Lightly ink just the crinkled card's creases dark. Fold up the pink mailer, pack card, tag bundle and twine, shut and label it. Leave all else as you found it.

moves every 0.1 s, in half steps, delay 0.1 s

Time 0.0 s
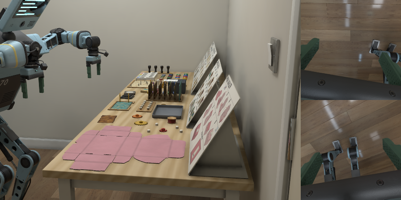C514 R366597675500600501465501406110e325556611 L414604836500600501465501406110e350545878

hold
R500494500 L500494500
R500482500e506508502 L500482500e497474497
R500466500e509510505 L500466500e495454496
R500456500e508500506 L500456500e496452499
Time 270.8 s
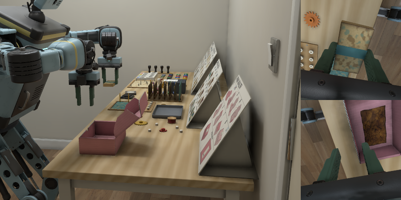C514 R438590599500600500599500485040e406541530 L454590699500600500401501515049e443536775

B500463500
B500464500
B500466500
B500467501
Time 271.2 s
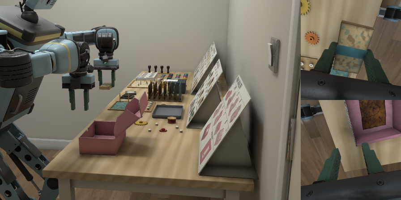C514 R435590581500600500599500485040e402541511 L451590681500600500401501515049e440536755

B500468501
B501470500
B501473500
B500475500
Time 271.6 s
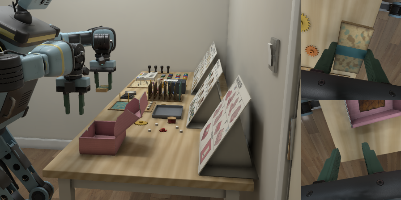C514 R433590568500600500599500485040e401541498 L449590667501600500401501515049e438536742

B500476500
B500478500
B500481500
B500484500
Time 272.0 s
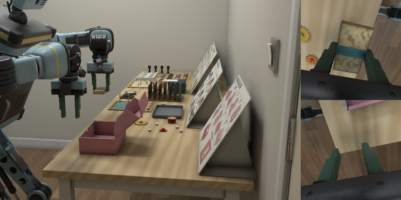C514 R432590558500600500599500485040e399541488 L447590657501600500401501515049e437536732

B500486500
B500488500
B500491500
B500494500
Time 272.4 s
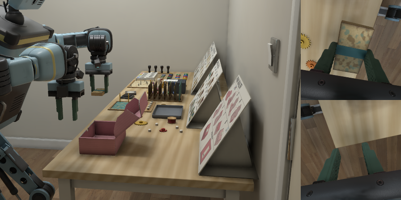C514 R431590552500600500599500485040e399541483 L447590652501600500401501515049e436536727

hold
hold
hold
hold
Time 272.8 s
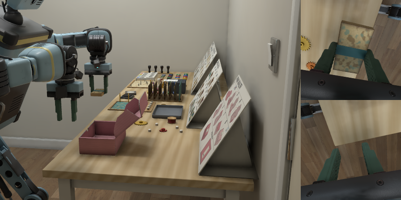C514 R431590551500600500599500485040e399541482 L447590651500600500401501515049e436536727

hold
L510520459500498500500
L520538421
L524546404502498501500
